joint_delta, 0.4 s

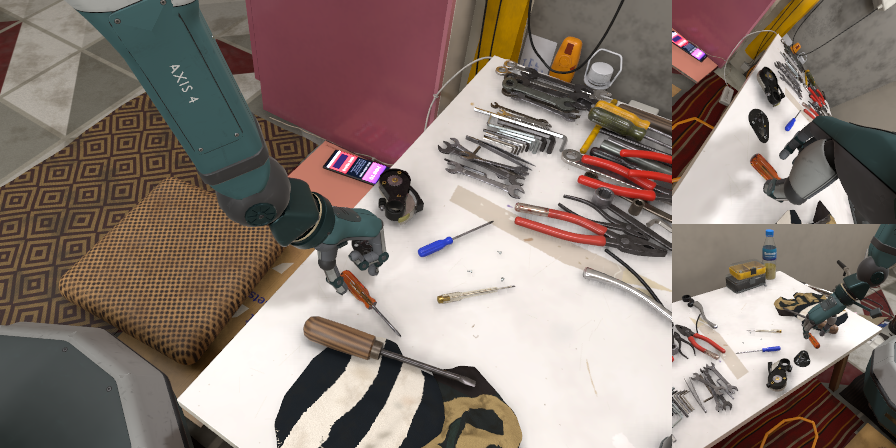R joints 38 46 119 -24 -21, 468 -315 438, -8 -21 -97, 93 -36 0, 21, tips 15 22 125, 15 72 125, 7 43 74. Torso joints 286. Camera 80 -556 1086, 53 37 -76, 58 -82 0

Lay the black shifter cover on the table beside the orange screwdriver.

R500512496491504501t500500500i500500500m500500501
